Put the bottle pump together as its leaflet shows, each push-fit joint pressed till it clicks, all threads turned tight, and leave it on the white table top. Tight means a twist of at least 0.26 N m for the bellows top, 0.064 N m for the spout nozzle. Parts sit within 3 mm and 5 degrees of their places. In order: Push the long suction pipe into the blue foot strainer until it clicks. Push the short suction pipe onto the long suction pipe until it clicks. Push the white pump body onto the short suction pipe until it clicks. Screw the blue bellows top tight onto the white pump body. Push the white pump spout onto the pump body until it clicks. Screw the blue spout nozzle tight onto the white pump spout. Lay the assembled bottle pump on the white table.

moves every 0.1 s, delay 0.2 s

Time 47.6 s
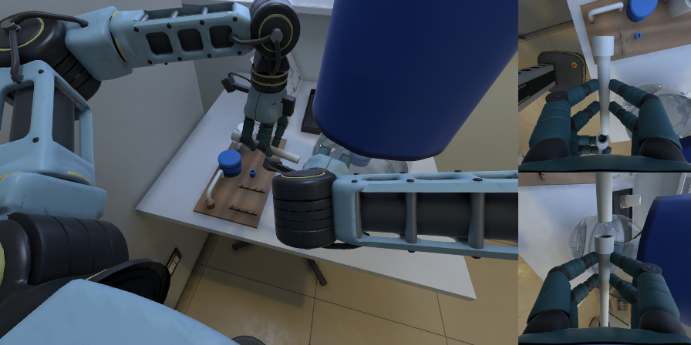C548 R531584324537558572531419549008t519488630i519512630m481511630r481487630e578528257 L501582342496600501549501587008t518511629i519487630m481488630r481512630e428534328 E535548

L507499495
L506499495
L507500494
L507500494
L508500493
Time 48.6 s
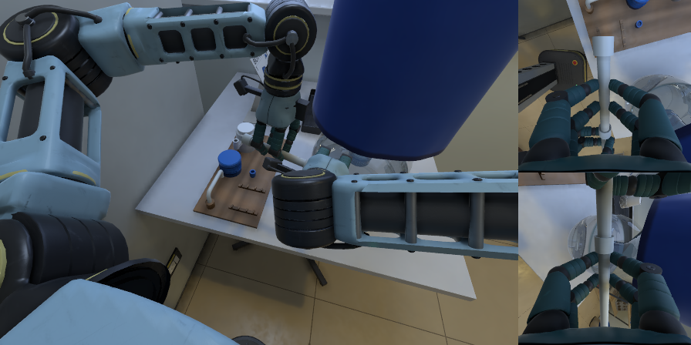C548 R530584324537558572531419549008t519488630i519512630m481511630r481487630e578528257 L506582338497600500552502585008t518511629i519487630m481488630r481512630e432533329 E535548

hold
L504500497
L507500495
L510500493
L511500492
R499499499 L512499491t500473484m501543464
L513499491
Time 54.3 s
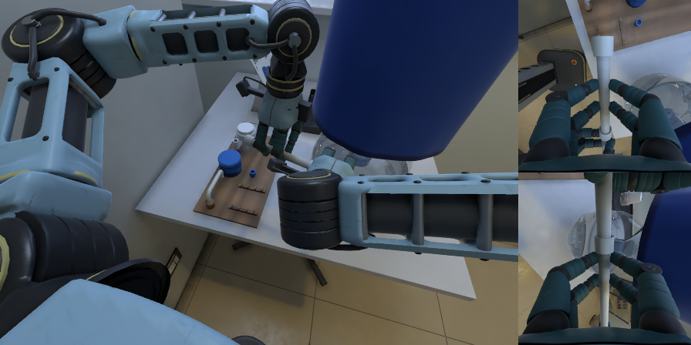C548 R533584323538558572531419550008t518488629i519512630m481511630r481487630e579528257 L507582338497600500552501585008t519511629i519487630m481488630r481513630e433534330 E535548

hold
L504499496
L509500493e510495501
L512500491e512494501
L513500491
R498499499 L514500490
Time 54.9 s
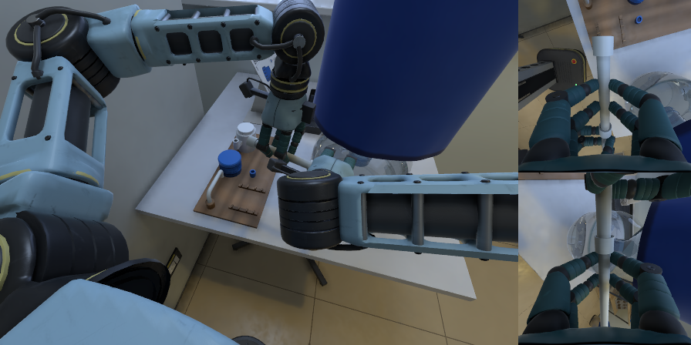C548 R533584323538558572531419550008t518488629i519512630m481511630r481487630e579528257 L509582337497600500552501585008t519511629i519487630m481488630r481513630e435533330 E535548

L515500490
hold
L511499492
R499499499500500500500 L499499499500500500500
R499499499
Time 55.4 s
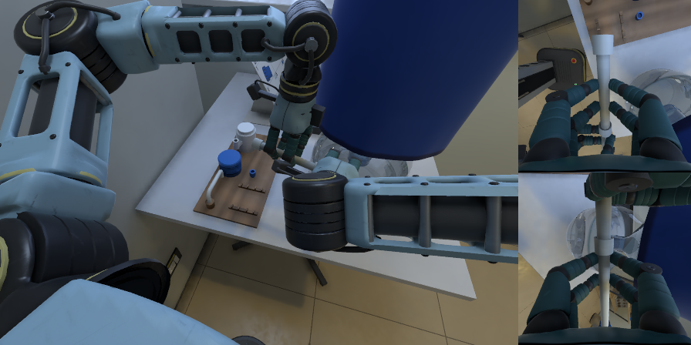C548 R535584323539558571531419550008t518488629i519511630m481511630r481487630e580528256 L512582336496600501552501586008t519511629i519487630m481488630r481513630e438531330 E535548

hold
hold
hold
L498499499
L495498500500501499500
L493498501
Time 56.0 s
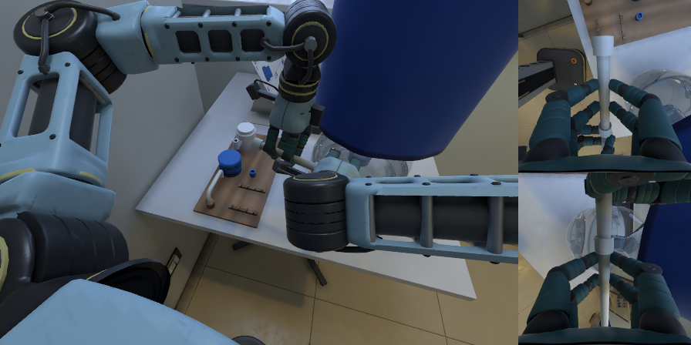C548 R535584322539558571531419550008t518488629i519511630m481511630r481487630e580528256 L512582336496600501552501586008t519511629i519487630m481488630r481513630e437532330 E535548

L492499502
L492499503
L493499503
hold
hold
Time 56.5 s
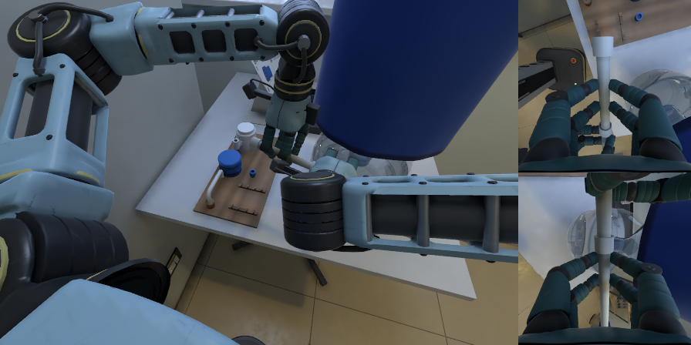C548 R534584323539558571531419550008t519488629i519511630m481511630r481487630e580528256 L510582336498600501552501585008t519511629i519487630m481488630r481513630e435532330 E535548

hold
hold
hold
L496499501
L491499503
L487498504
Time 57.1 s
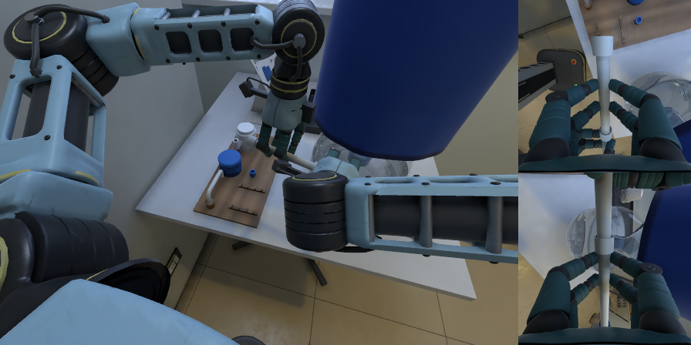C548 R535584323539558571531419550008t518488629i519511630m481511630r481487630e580528256 L508582337497600501552501585008t519511629i519487630m481488630r481513630e434533330 E535548

L486498504
L486498499
L487499494
L488499491
L490499490
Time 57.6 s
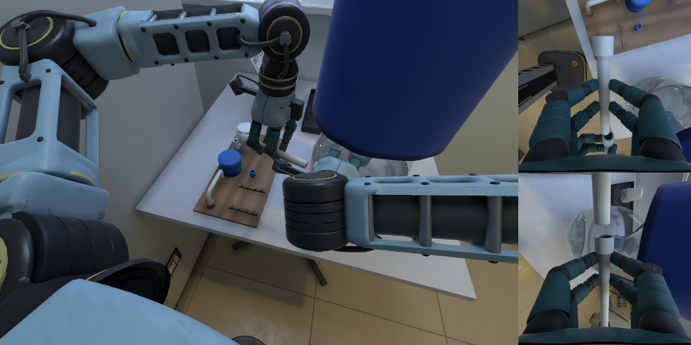C548 R535584323539558571531419550008t518488629i519512630m481511630r481487630e580528256 L504582339497600501552501585008t519511629i519487630m481488630r481513630e430534329 E535548

L493499492
L496499494
L498499497
hold
hold
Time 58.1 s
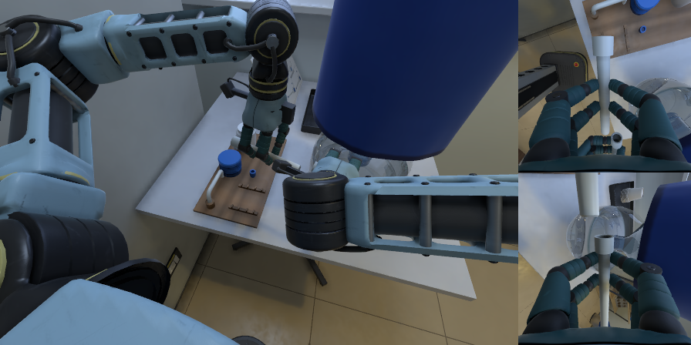C548 R535584323539558571531419550008t518488629i519512630m481511630r481487630e580528256 L500581336497600501552501585008t519511629i519487630m481488630r481513630e426535328 E535548

L504500501499500500500
L509501504
L513501506499501499500
L514501506
L512501505
L509501504
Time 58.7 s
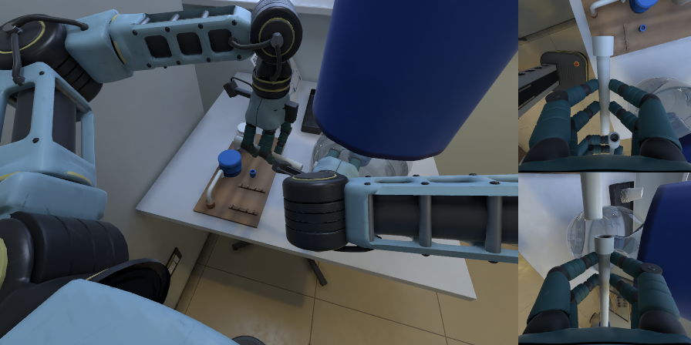C548 R535584323539558571531419550008t518488629i519512630m481511630r481487630e580528256 L502582337497600500552502585008t519511629i519487630m481488630r481513630e428535328 E535548

L507500501
L506500499
L506499496
L506499495
L507499494
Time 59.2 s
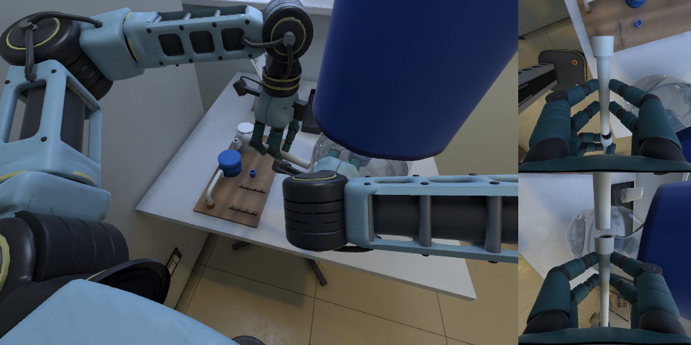C548 R535584323539558571531419550008t518488629i519512630m481511630r481487630e580528256 L506582339498600499553502585008t519511629i519487630m481488630r481513630e432534329 E535548

L508500494
L508500494
L508500494
L506499495
hold
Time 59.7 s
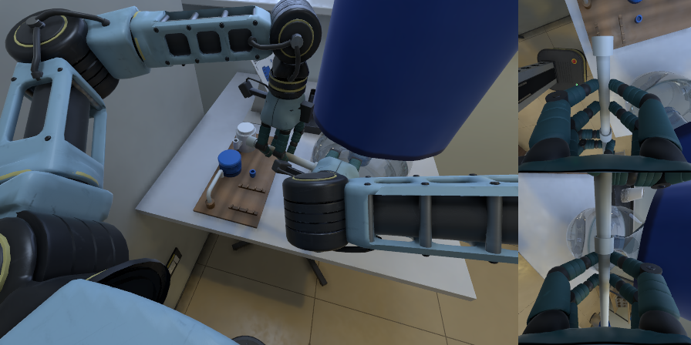C548 R535584322539558571531419550008t518488629i519511630m481511630r481487630e580528256 L509582338498600500553501585008t519511629i519487630m481488630r481513630e434534330 E535548

hold
hold
hold
L505500495e504496500
L509500492
L513500490
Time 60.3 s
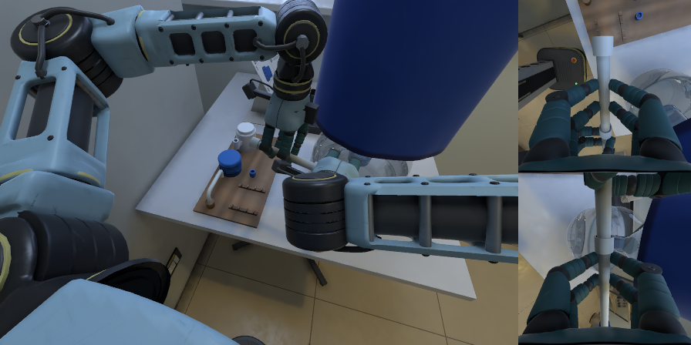C548 R535584323539558571531419550008t518488629i519511630m481511630r481487630e580528256 L510582337498600500553501585008t519511629i519487630m481488630r481513630e435533330 E535548

L515500489
L516500489
L517500488
hold
L512499490
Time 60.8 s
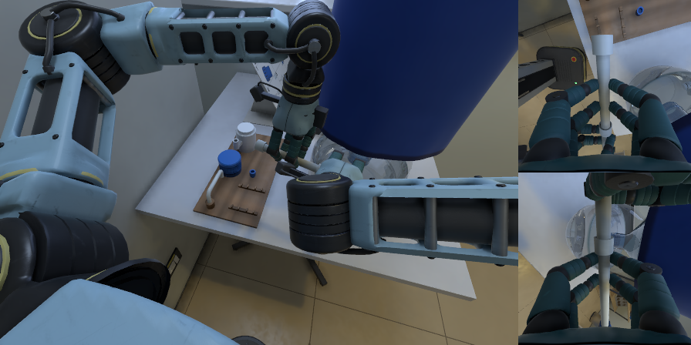C548 R536585322540559570531419550008t518487629i519511630m481511630r481487630e581528256 L514583335497600500552502585008t519511629i519486630m481488630r481513630e439532331 E535548

hold
R500499499500500500500 L500499499500500500500
hold
hold
hold
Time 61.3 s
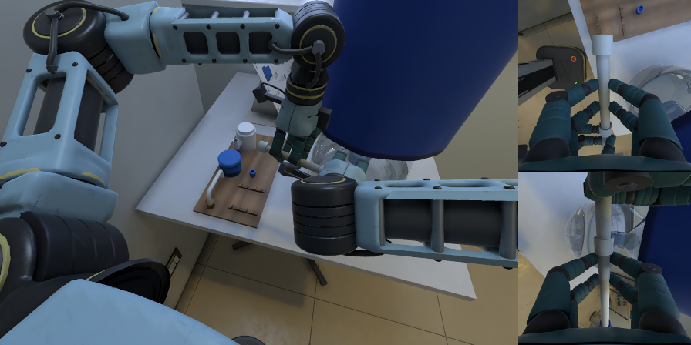C548 R537585321540559570531419550008t518487629i519511630m481511630r481487630e582528255 L514583334497600500552502585008t519511629i519486630m481488630r481513630e440532331 E535548

hold
L497499499500501499500
L493499500
L491498502500502499500
L490499503500501499500
L491499504
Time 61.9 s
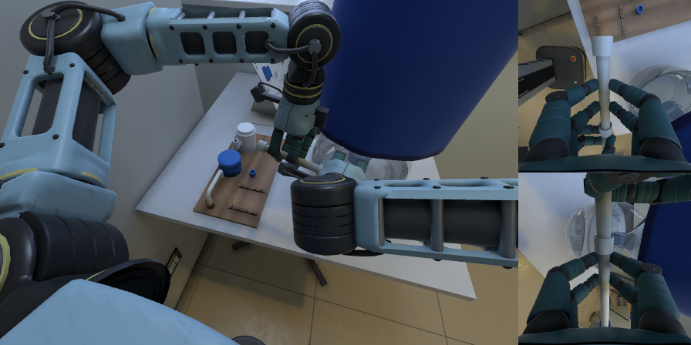C548 R537585321540559570531419550008t518487629i519511630m481511630r481487630e582528255 L513583335498600500553501585008t519511629i519486630m481488630r481513630e439532331 E535548

L491499503
hold
L496499500
hold
R501500499
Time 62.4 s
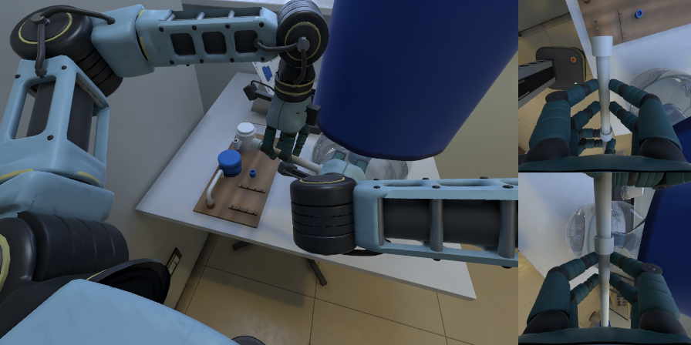C548 R537585321540559570531419550008t518487629i519511630m481511630r481487630e582528255 L511583336499600500553501585008t519511629i519486630m481488630r481513630e435533330 E535548

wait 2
L496499501
L491499503
L487498505
L486498504
L486499500
L487499494
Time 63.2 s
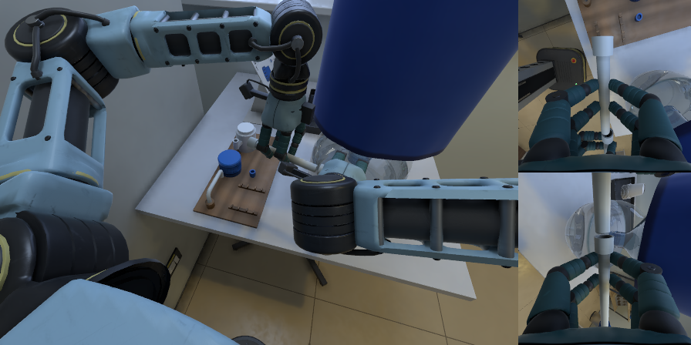C548 R537585322540559570531419550008t518488629i519511630m481511630r481487630e582528255 L508583338499600500553501585008t519511629i519487630m481488630r481513630e433534330 E535548

L488499491
L490499490
L492499492
hold
hold
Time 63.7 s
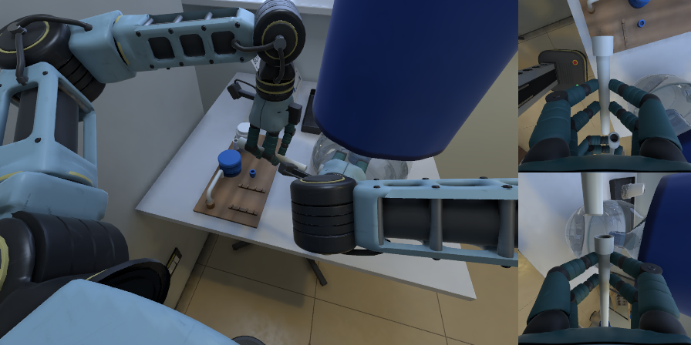C548 R537585321541559570531419550008t518488629i519511630m481511630r481487630e582528255 L503582336499600500553500585008t519511629i519487630m481488630r481513630e428535328 E535548

hold
hold
L505500500
L510500503
L514501505
L515501505
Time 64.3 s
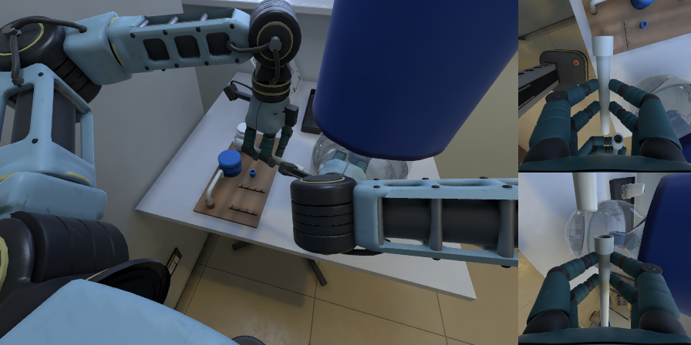C548 R537585321541559570531419550008t518488629i519511630m481511630r481487630e582528255 L502582335499600500553501585008t519511629i519487630m481488630r481513630e427535328 E535548

L513501504
L510500503
L508500500
L506500498500501499500
L506500496
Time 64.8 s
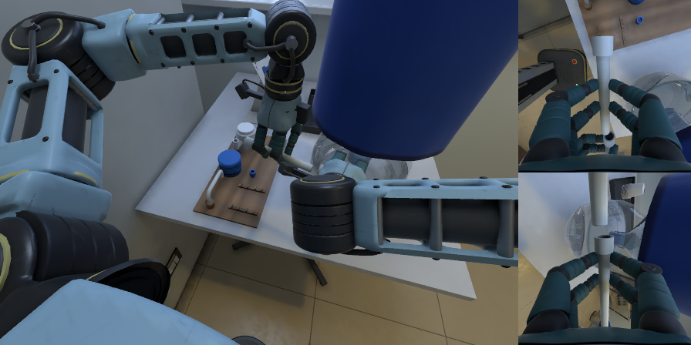C548 R537585321541559570531419550008t518488629i519511630m481511630r481487630e582528255 L507583338498600500553501585008t519511629i519487630m481488630r481513630e432534330 E535548

L507499495
L507499494
L508499494
L508500494
L509500494
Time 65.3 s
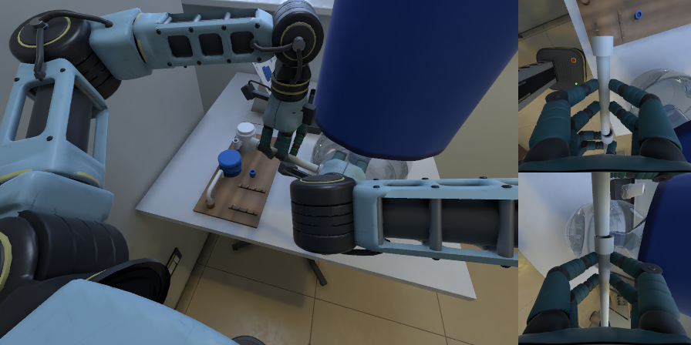C548 R537585321541559570531419550008t518488629i519511630m481511630r481487630e582528255 L510583337499600499554501584008t519511629i519487630m481488630r481513630e435534330 E535548

hold
L506499495
hold
L504499495
hold
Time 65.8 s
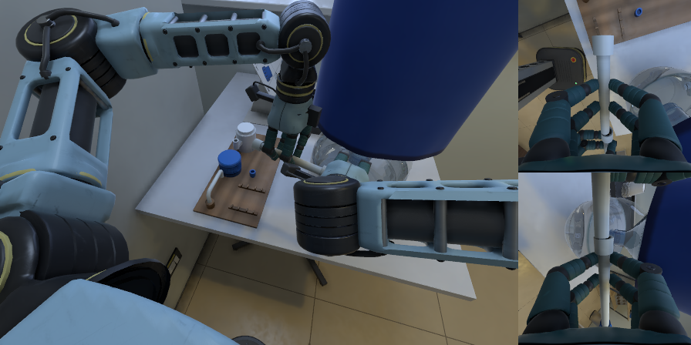C548 R538585321541559570530419550008t518487629i519511630m481511630r481488630e582528255 L512583336499600500554501584008t519511629i519487630m481488630r481512630e436534331 E535548

hold
L500499498
L496499501e495498498
L491499502
L488499502
L486499499
L487499495
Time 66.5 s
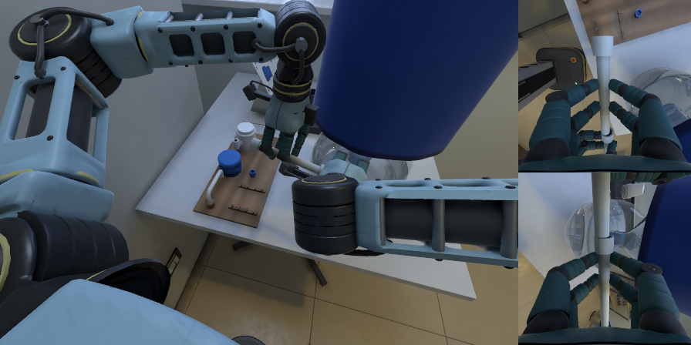C548 R537585321540559570531419550008t518487629i519511630m481511630r481487630e582527255 L510583337499600500554501584008t519511629i519487630m481488630r481513630e435533330 E535548

L488499491
L490499490
L492499492
hold
L498499497
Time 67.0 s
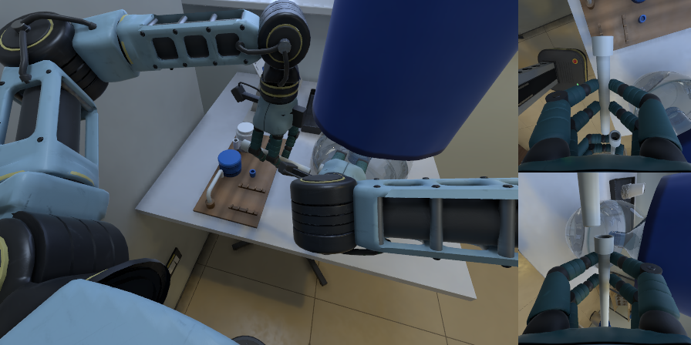C548 R537585321541559570531419550008t518487629i519511630m481511630r481487630e582528255 L505583335499600500554501584008t519511629i519487630m481488630r481513630e430534329 E535548

hold
L500499498
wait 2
L504499502
L507499505
L510500508500499500500
L511500508
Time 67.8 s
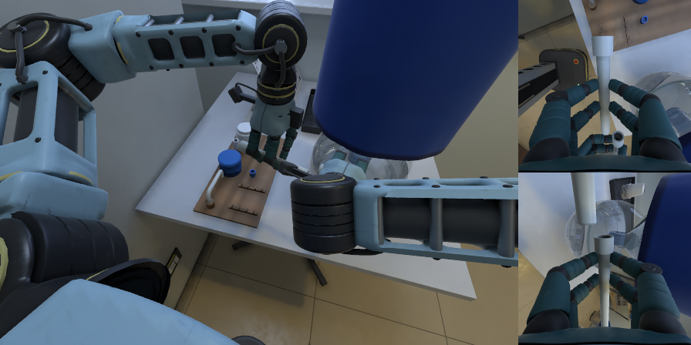C548 R537585321541559570531419550008t518487629i519511630m481511630r481487630e582528255 L504583335499600500554501584008t519511629i519487630m481488630r481513630e429535328 E535548

L510500507
L508499505
L506499502
L505499499
L505499496
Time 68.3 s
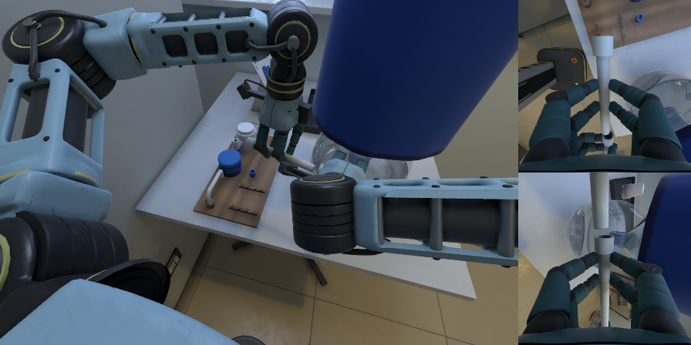C548 R537585321541559570531419550008t518487629i519511630m481511630r481487630e582528255 L508583338499600499553501585008t519511629i519487630m481488630r481513630e433534330 E535548

L506499495
L507499494
L508500494
L508500494
L508500494
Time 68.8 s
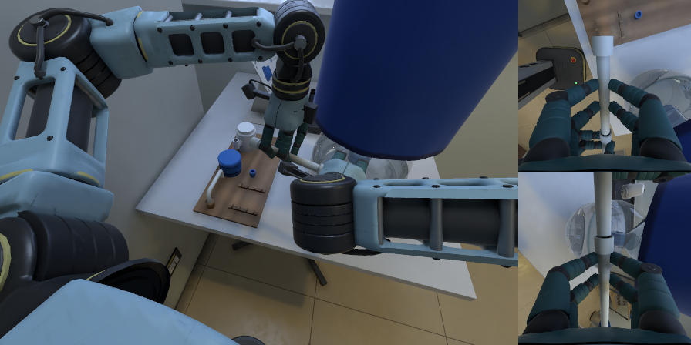C548 R537585321541559570531419550008t518487629i519511630m481511630r481487630e582528255 L510583337499600499553501585008t519511629i519487630m481488630r481513630e435534330 E535548

L506499495
hold
hold
hold
hold
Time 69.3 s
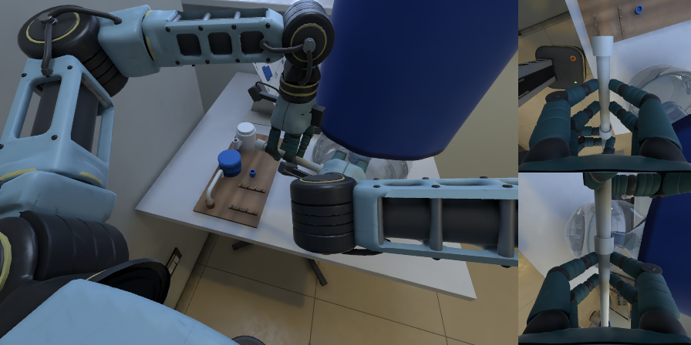C548 R537585321541559570531419550008t518487629i519511630m481511630r481487630e582528255 L513583336499600499553501585008t519511629i519487630m481488630r481513630e437533331 E535548

L505500496
L511500492
L515500490
L517499488
L519499487
L519499486
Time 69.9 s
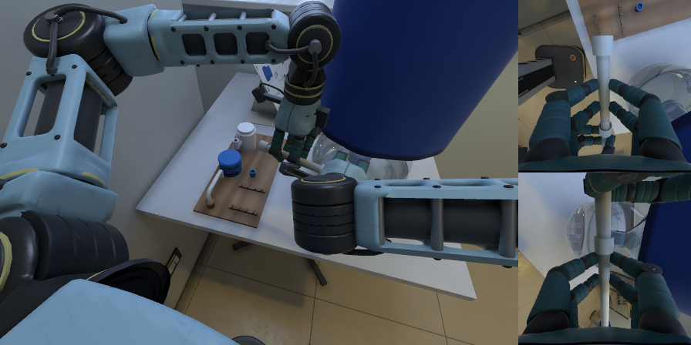C548 R538585321541559570531419550008t518487629i519511630m481511630r481487630e582528255 L515583335499600500553501585008t519511629i519486630m481488630r481513630e440533331 E535548

L517499488
L514499489
R500499499500500500500 L500499499500500500500
R499499499 L499499499
hold
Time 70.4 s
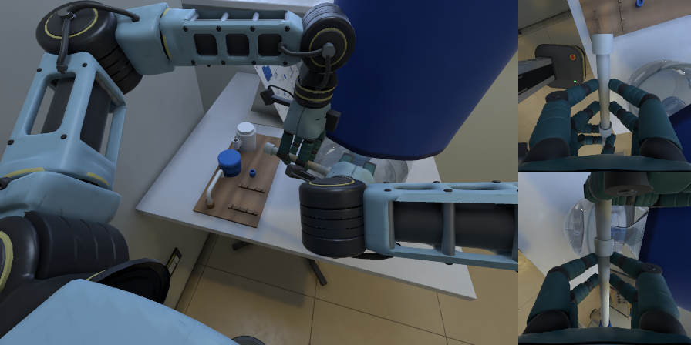C548 R540585320542559569531419550008t518487629i519511630m481511630r481487630e583527254 L518583333497600500553501585008t520511629i519486630m481488630r481513630e443532331 E535548

hold
hold
L497499499500501499500
L493499501499501498500
L490498503
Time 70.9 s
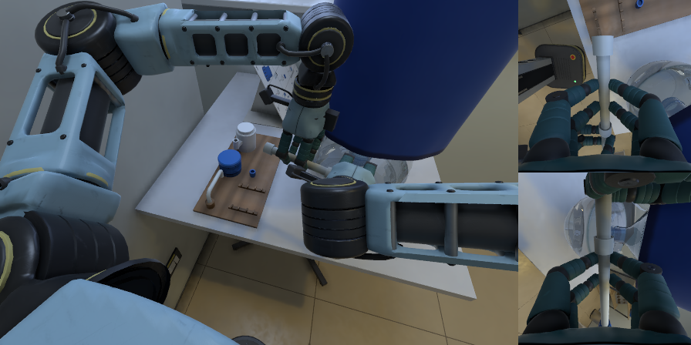C548 R540585320542559569531419550008t518488629i519511630m481511630r481487630e584527254 L517583334498600500553501585008t519511629i519487630m481488630r481513630e442532331 E535548

L489499504
L490499504
L491499504
hold
hold
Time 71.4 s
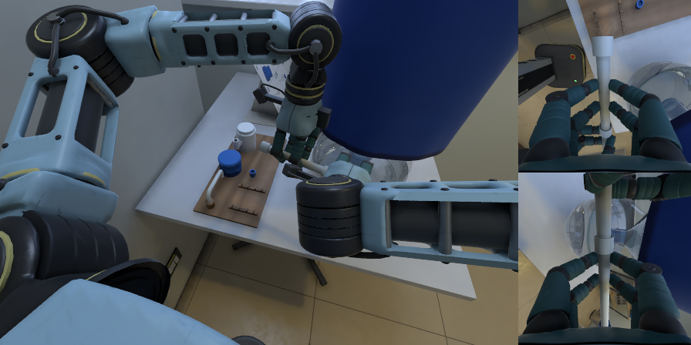C548 R540585320542559569531419550008t518488629i519511630m481511630r481487630e583527254 L515583335499600499553501585008t519511629i519486630m481488630r481513630e439533331 E535548

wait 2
R501500499
hold
L498499500
L494499502
L490499504
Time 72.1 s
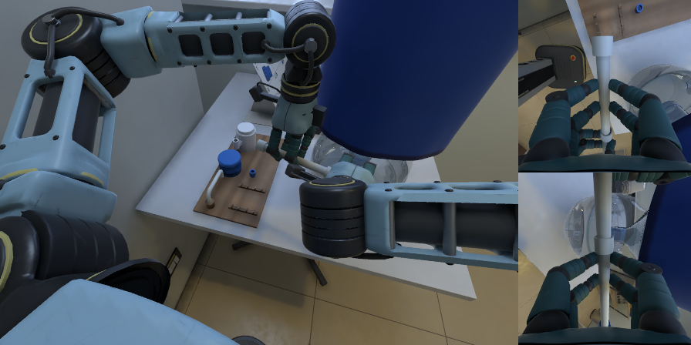C548 R540585320542559569531419550008t518488629i519511630m481511630r481487630e584527254 L513583336499600499553501585008t519511629i519486630m481488630r481513630e438533331 E535548

L487499505
L486499502
L486499497
L487499492
L488499490
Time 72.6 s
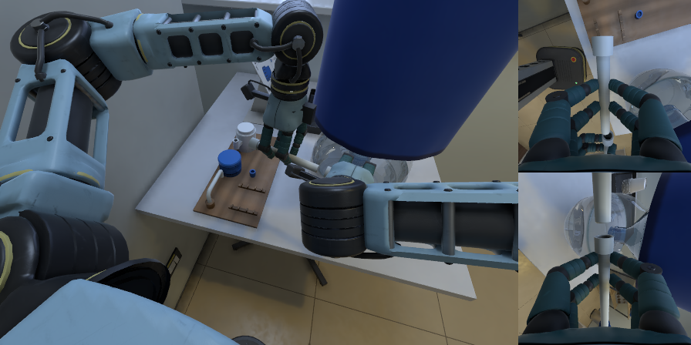C548 R540585320542559569531419550008t518488629i519511630m481511630r481487630e584527254 L509583337500600499553501585008t519511629i519487630m481488630r481513630e434535330 E535548

L491499491
L494499494
L497499496
hold
hold
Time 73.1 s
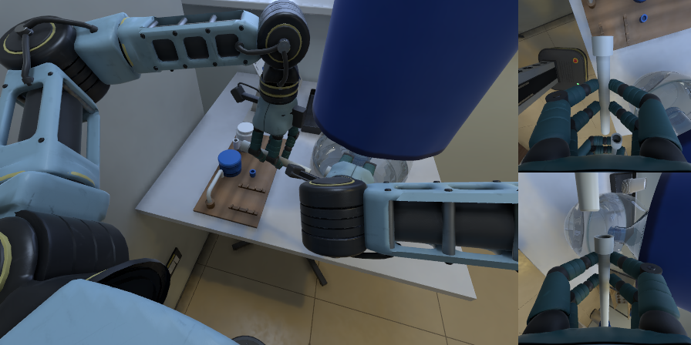C548 R540585320542559569531419550008t518488629i519511630m481511630r481487630e584527254 L505583335500600499553501585008t519511629i519487630m481488630r481513630e430536329 E535548

hold
L505500501500501500500
L510501503
L515501505500501499500
L516501506500501499500
L514501505500501499500
